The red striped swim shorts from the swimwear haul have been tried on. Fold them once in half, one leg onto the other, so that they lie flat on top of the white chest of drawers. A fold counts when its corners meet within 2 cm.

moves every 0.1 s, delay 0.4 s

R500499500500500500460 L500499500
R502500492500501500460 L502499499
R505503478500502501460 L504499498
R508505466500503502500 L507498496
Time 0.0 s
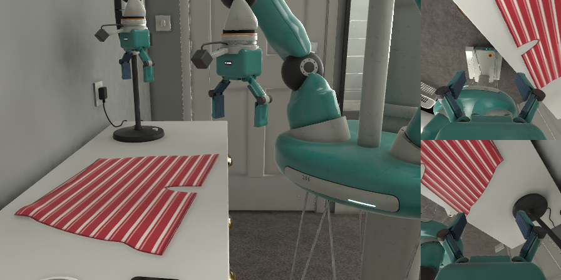C515 R450531514500600500432500573096e518454528 L513541427500600500432500573096e581458422

R510506460500504502460 L509498495
R511508456500505502470 L511499493
R511509452499505502500 L513499492
R511509449499505502500 L514499491
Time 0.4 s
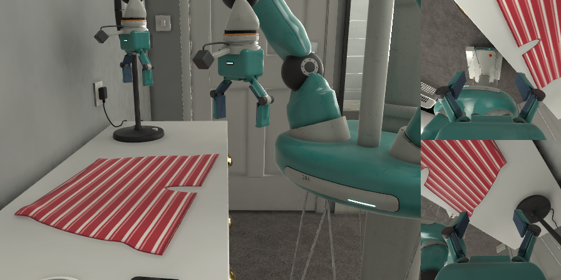C515 R451532508499600500433499574082e518454527 L514541427500600500432500573096e581458422

R512509449500506502500 L515499491
R512509449500506502500 L517499490
R511508449499505502500 L518498489
R511508449499505502500 L518498489
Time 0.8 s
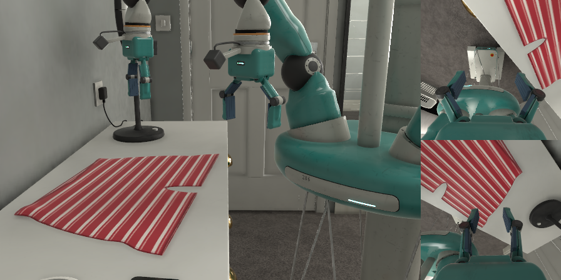C515 R456536488496600500439497579046e518454522 L519541424500600500432500573096e585456420

R511509449499505502500 L518499489
R512509449499505502500 L518499489
R511509449499506502500 L518499489
R511509449499506502500 L518498489
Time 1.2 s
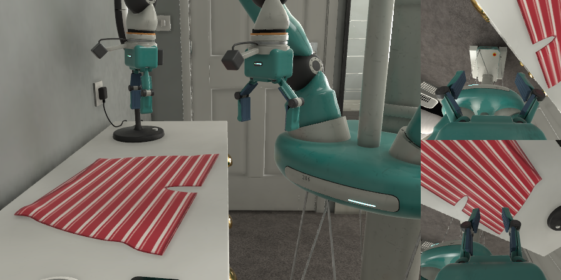C515 R461540466493600501445495584046e514455512 L526541419500600500432500573096e591454417

R511509449500505502500 L518498489
R511508450500505502500 L517499489
R511509450499505502500 L516499490
R511509449499505502500 L515499491
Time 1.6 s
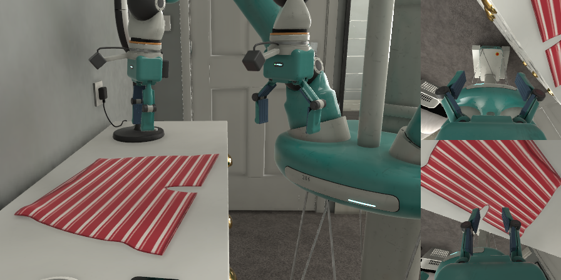C515 R466544444491600502453494588046e511459498 L534541414500600500432500573096e598451414

R512509449499505502500 L513498492
R512509449499504502500 L512499493
R512511450499503501500 L510499495
R511515454 L507499497
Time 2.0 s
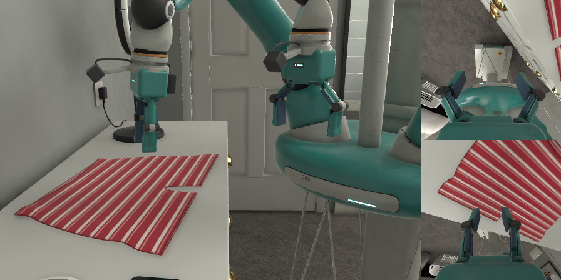C515 R470549422488599503460493591046e510466482 L541541410500600500432500573096e604450412

R509520460
R508522468500500501500
R506521476
R505517482
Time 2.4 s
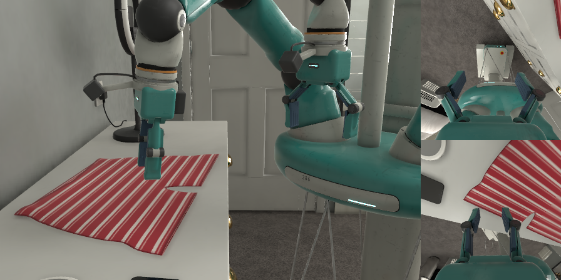C515 R475554400487599503466492594046e512477463 L545541407500600500432500573096e609449411

R503513486
R502508492
R501502497
hold
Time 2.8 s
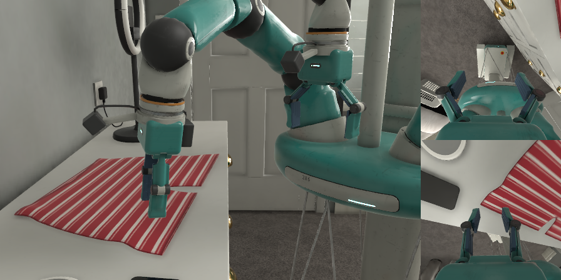C515 R478563387486599504466491594046e515491450 L546541406500600500432500573096e609449411

hold
hold
hold
hold
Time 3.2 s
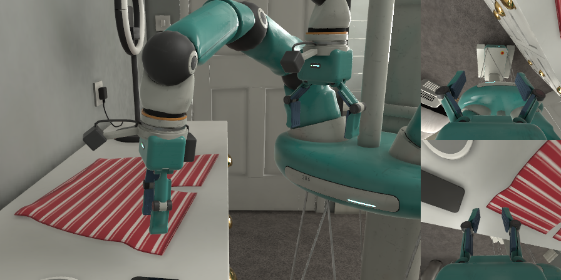C515 R479566384486599504466492594046e516497447 L546541406500600500432500573096e609449411

R500497501 L501497501
hold
hold
hold
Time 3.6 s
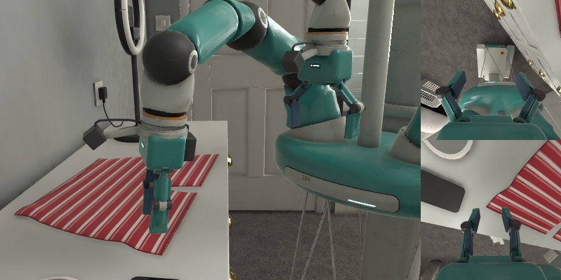C515 R479566384486599503466492594046e516497447 L546541407500600500432500573096e609449411

R500510503501500496500 L500499500
R500520505502500493500
R499522504502500494500
R500517502501500497500
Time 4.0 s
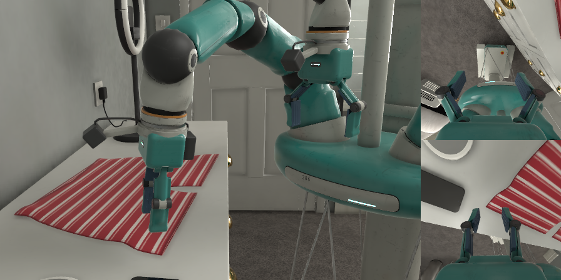C515 R479566384486599503466492594046e516497447 L546540407500600500432500573096e609449411

R501513501
R501510501
hold
R500500500
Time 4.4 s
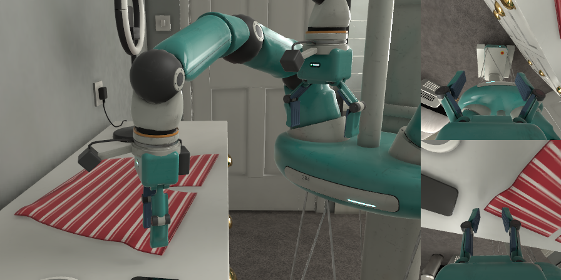C515 R479574385493600506465492593046e514503446 L546541406500600500432500573096e609449411

hold
hold
R501499500
R501500500
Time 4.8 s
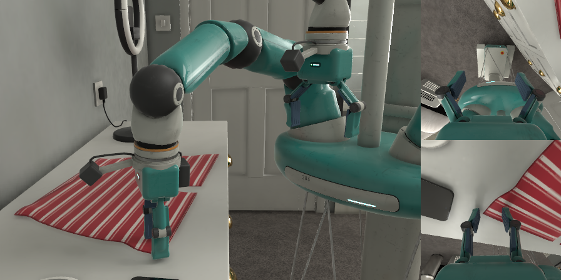C515 R479578385494600506465492593046e514506445 L546541406500600500432500573096e609449411

R501501501
R500502501
R500501500
R500502500500500499500
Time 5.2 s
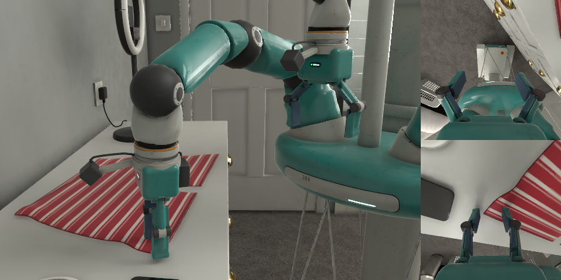C515 R479578385494600506465492593046e514506445 L546541407500600500432500573096e609449411

hold
R500501501
hold
hold
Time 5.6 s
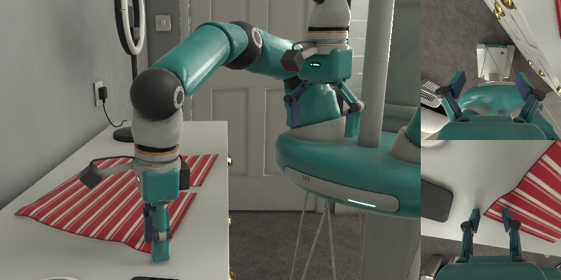C515 R479579385494600506465492593046e514506445 L546541407500600500432500573096e609449411

R500500502500500500492
R500500503
R499500505500500500486
R499501505
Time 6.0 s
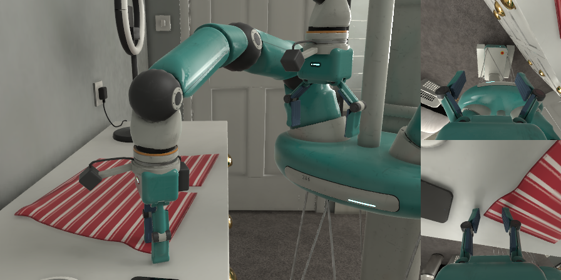C515 R479579385494600506465493593046e514507445 L546540407500600500432500573096e609449411

R498501505500500500490
R498502505
R499502505501500500490
R499503504
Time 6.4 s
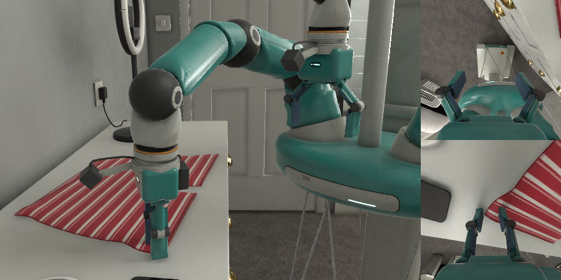C515 R479579386495600505465493593031e513505446 L546540407500600500432500573096e609449411

R499503504500500500491
R498503506500500500492
R499503505500500500494
R500503503
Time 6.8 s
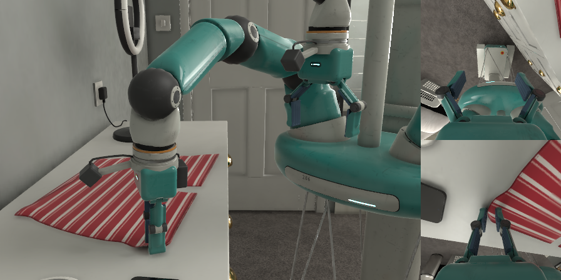C515 R478579388494600506465492593017e512504447 L546540407500600500432500573096e609449411

R500503502
hold
hold
hold
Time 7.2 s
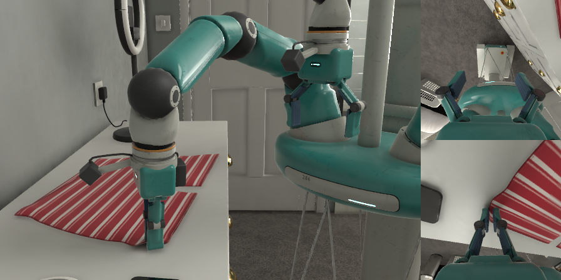C515 R477579390494600506465492593007e511502448 L546540407500600500432500573096e609449411

R500503501500500500490
hold
hold
hold
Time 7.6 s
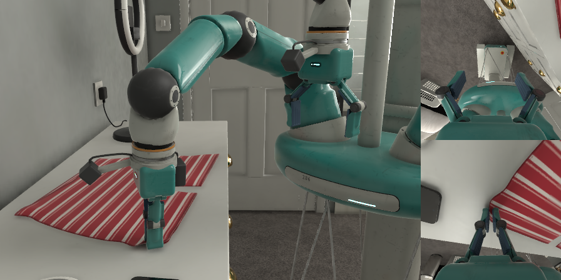C515 R477579390494600506465492593006e511502449 L546540407500600500432500573096e609449411

R502494508
R503485516
R503476522
R503469526500501500500
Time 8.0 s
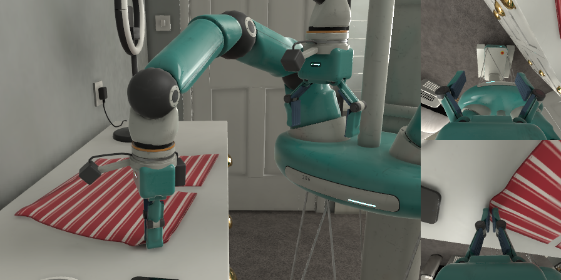C515 R477579390494600506465492594004e511501449 L546540407500600500432500573096e609449411

R504464530499505499500
R505461534499509497500
R505459537499512497500
R506458537500514497500
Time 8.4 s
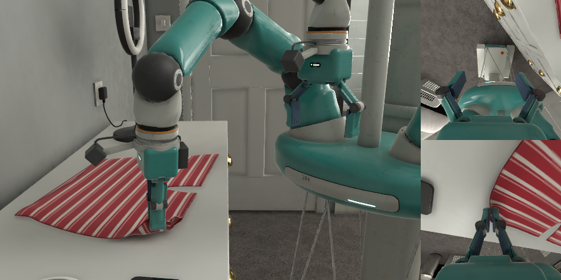C515 R478573397494600506465492594004e510492454 L546541407500600500432500573096e609449411

R506458537499514496500
R506458537499514496500
R506458537499514497500
R506458537499514497500
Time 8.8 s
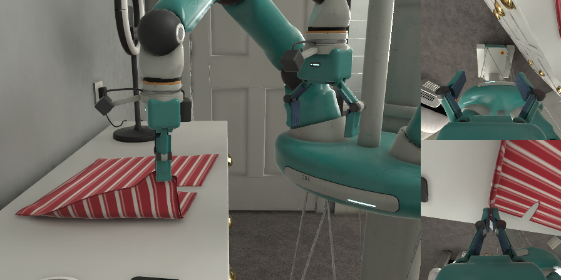C515 R480556412497600504479495598004e510474468 L546540407500600500432500573096e609449411

R507458536499514496500
R507460537499515496500
R508465541499515497500
R508472545499514497500
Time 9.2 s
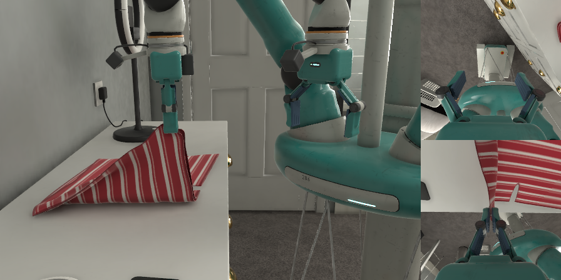C515 R482539428502600502499498600004e514461485 L546540407500600500432500573096e609449411

R510485550499514497500
R511497552499514496500
R511511550499514497500
R510522545499514497500
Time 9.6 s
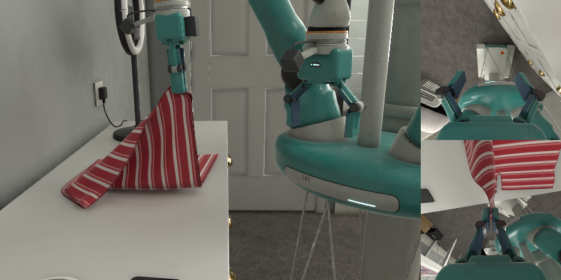C515 R485524445506600498520500598004e520453502 L546541407500600500432500573096e609449411

R509532539499514497500
R508539535499514497500
R508542533499514498500
R508541532499514498500
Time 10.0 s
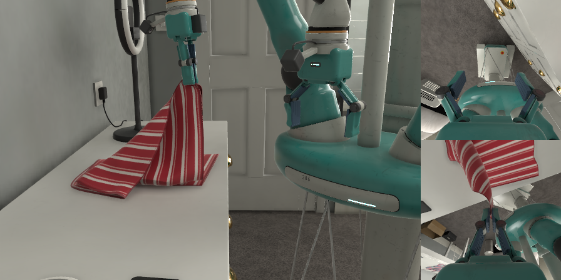C515 R490525466510599494540501592004e528448520 L546540407500600500432500573096e609449411

R507540531499513498500
R507539530499510498500
R507534527500506499500
R506529523
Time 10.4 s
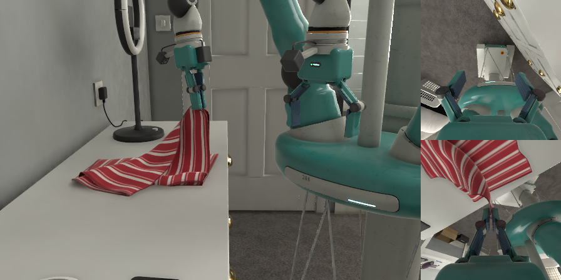C515 R493543481513599490558501581004e531448527 L546540407500600500432500573096e609449411

R505523519
R504518515
R502510509
hold
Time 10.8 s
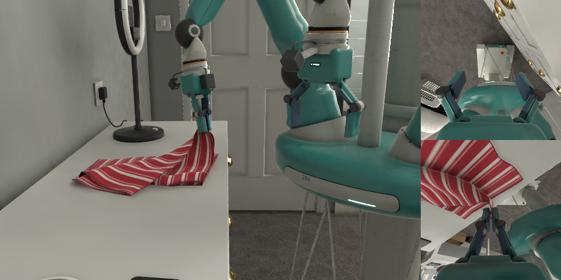C515 R496559493514598486568500573004e529449529 L546540407500600500432500573096e609449411

hold
hold
hold
hold
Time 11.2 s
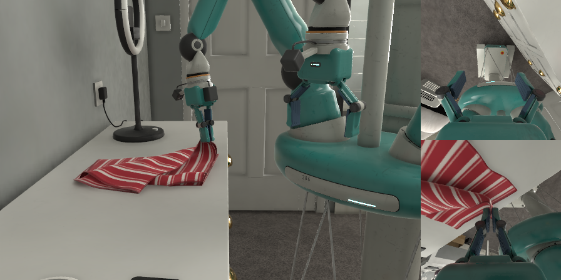C515 R497566499514598487568500573004e525451530 L546540407500600500432500573096e609449411

hold
hold
hold
R503507506499499499500
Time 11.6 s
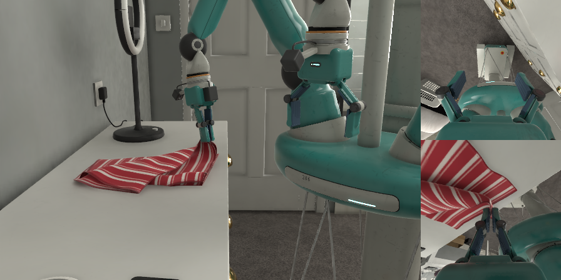C515 R497566498514598487568500573004e525451530 L546540407500600500432500573096e609449411

R505514513
R506517515499499499500
R505515514499498499500
R505512511
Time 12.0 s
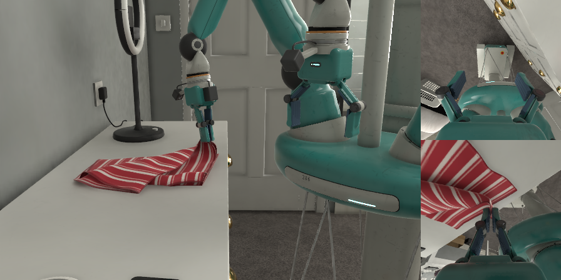C515 R497566499514598487568500574004e525451530 L546540407500600500432500573096e609449411

R504510509500499499526
R503506507
R502502504
R503497504
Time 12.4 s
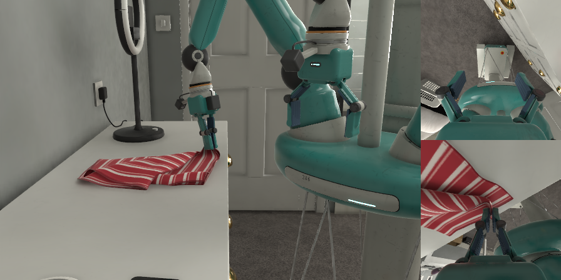C515 R499573504516598485566501575004e521453531 L546540407500600500432500573096e609449411

R504496504
R503497503
hold
hold
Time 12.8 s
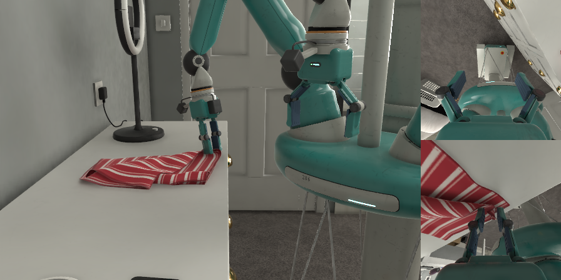C515 R500576507517597485566500576030e519455532 L546541407500600500432500573096e609449411

hold
R501484501500500500512
R501469502500499500500
R501463500501495501500
R499465496502491501500
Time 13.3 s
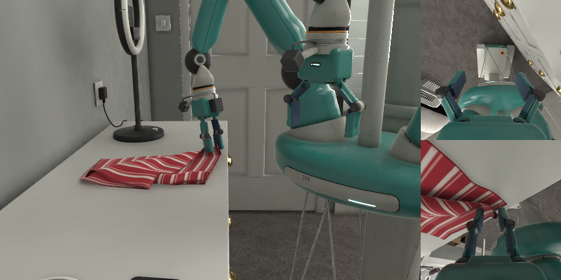C515 R501575508517597485566500575030e520454532 L546541407500600500432500573096e609449411

R492472489503487502500
R486481481503484502500
R482490476503483503500
R481497474504482503500
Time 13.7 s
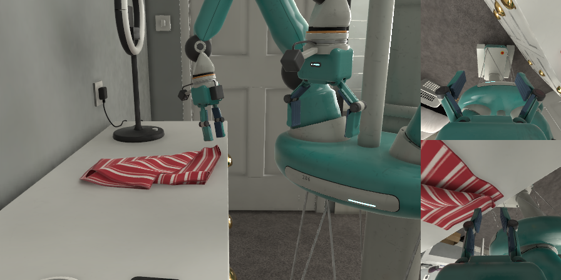C515 R502565508517598486563500577043e530449533 L546540407500600500432500573096e609449411

R480499473504482503500
R479500473503483503500
R478500473503483503500
R478500474504483503500
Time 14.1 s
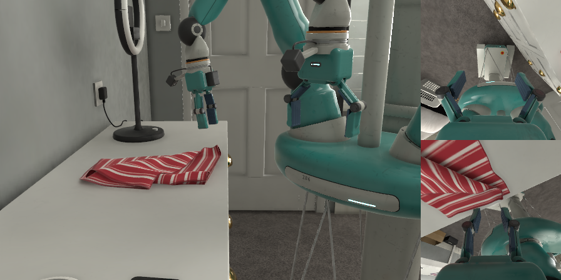C515 R496556501515599495545498589043e532448531 L546540407500600500432500573096e609449411

R478500474504483503500
R478500473503482503500
R478499473503482503500
R478499473503483504500
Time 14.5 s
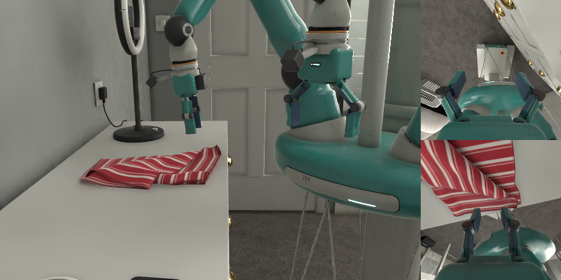C515 R487557489511599504520494598043e522451523 L546540407500600500432500573096e609449411

R478499473504483504500
R479500472504483503500
R479500472504483503500
R480500473503483503500
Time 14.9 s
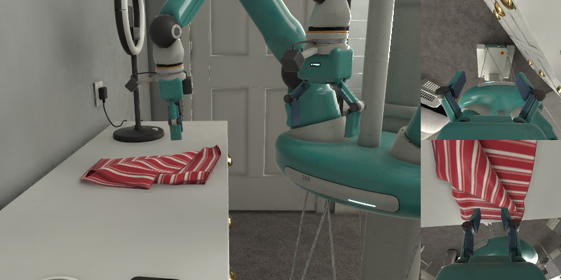C515 R478557478505599512494488599043e514455513 L546540407500600500432500573096e609449411

R484503474503484503500
R488506475503486503500
R492508477502490503500
R496509480501494502500
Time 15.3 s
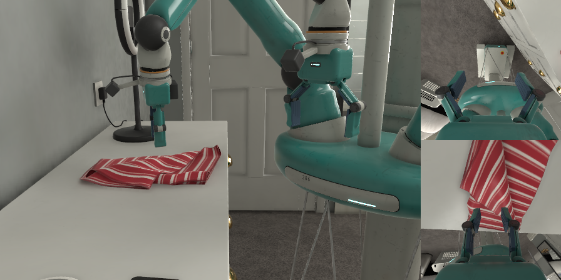C515 R468557466497598518470481594043e508460502 L546541407500600500432500573096e609449411

R498509483
R498508486
R499504492499500500500
hold
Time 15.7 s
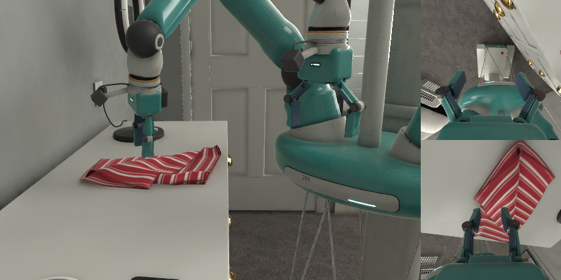C515 R463560455489597521453476585043e505466492 L546541407500600500432500573096e609449411

hold
hold
R505513503
R508527505
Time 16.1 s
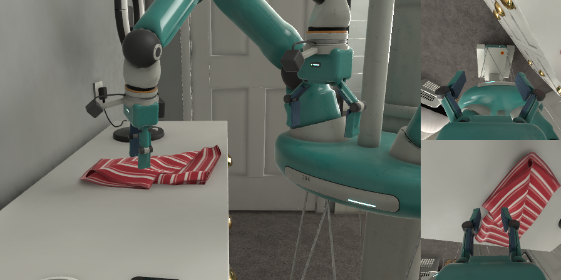C515 R462564449488597521451476584043e503469487 L546541406500600500432500573096e609449411

R507529504
R504523502
R503518502
R501513501
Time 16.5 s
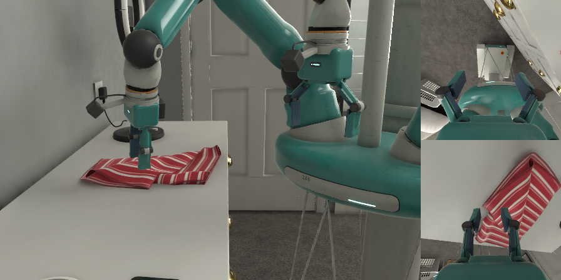C515 R462566449488597521451476584043e503470487 L546540407500600500432500573096e609449411

R501506500
R500501500500500500491
R499501502
R498501504500500500482
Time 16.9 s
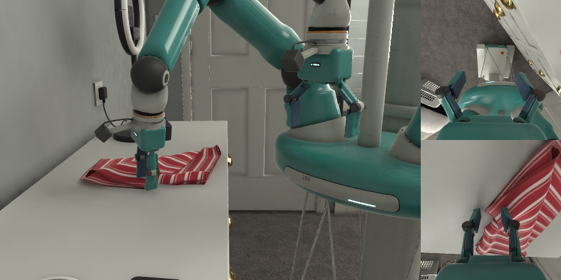C515 R465577450488597521451476584043e500474485 L546541407500600500432500573096e609449411

R497502505
R497501506501500500482
R498500506
R498498505500500501491
